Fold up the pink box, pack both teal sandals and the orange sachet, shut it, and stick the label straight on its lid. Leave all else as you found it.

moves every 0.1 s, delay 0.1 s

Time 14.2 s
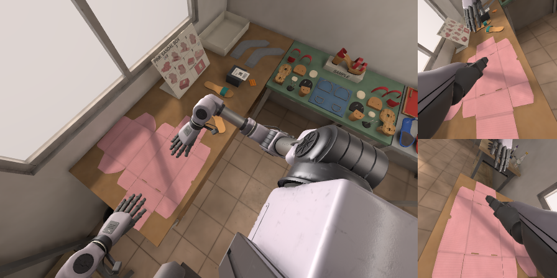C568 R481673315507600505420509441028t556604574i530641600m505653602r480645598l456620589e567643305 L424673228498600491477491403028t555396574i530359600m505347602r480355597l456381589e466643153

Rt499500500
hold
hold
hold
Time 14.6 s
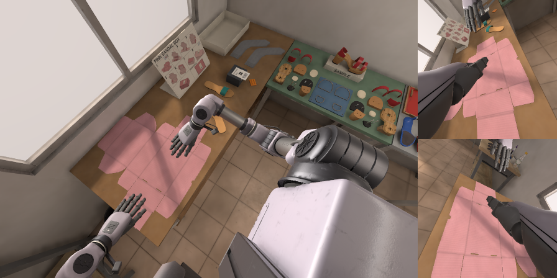C568 R481673315507600505420509441028t555604574i530641600m505653602r480645598l456620589e567643305 L424673228498600491477491403028t555396574i530359600m505347602r480355597l456381589e466643153

hold
R500503500e500503500 L500503500e500503500
R500509500e500509500 L500509500e500509500
R500516500e500516500 L500516500e500516500
R500521500e500520500 L500521500e500520500
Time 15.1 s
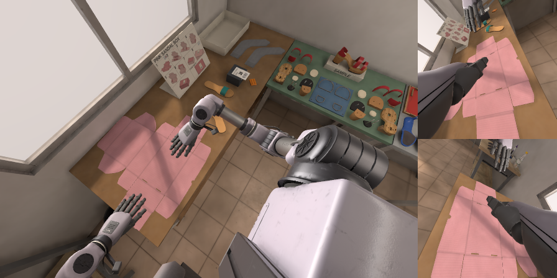C568 R481673315507600505420509441028t555604574i530641600m505653602r480645598l456620589e567644305 L423673228498600491477491403028t555396574i530359600m505347602r480355597l456381589e466644153

R500525500e501522498 L500525500e502522500
R500526500e501522498 L500526500e502522500
R500523500e500521499 L500523500e501521500
R500521500e500521500 L500521500e500521500
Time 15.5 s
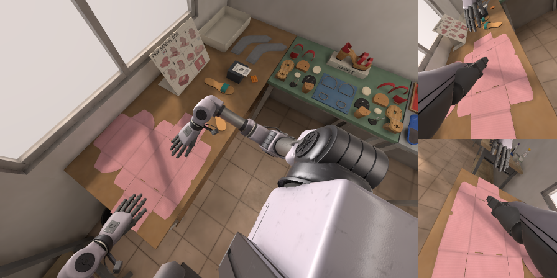C568 R481675315507600505420509441028t555604574i530641600m505653602r480645598l456620588e567644304 L423675228498600491477491403028t555396574i530359600m505347602r480355597l456381589e466644153

R500520500e500521500 L500520500e500521500
R500520500e500521500 L500520500e500521500
R500521500e500521500 L500521500e500521500
R500521500e500521500 L500521500e500521500
